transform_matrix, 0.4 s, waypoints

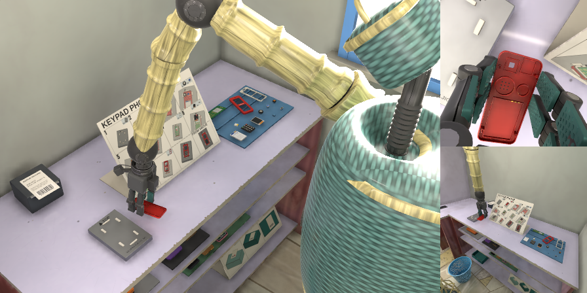R 716 -149 69, 11 1 -99, -8 -100 -2, 49. Camera 110 826 1264, 26 -71 -65, -94 -35 1
matrix: 0.990 -0.084 0.114 0.716 -0.086 -0.996 0.006 -0.149 0.113 -0.016 -0.993 0.069; gripper: 0.049

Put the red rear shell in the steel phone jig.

matrix: 0.958 -0.263 0.113 0.753 -0.263 -0.965 -0.016 -0.078 0.114 -0.015 -0.993 0.070; gripper: 0.046
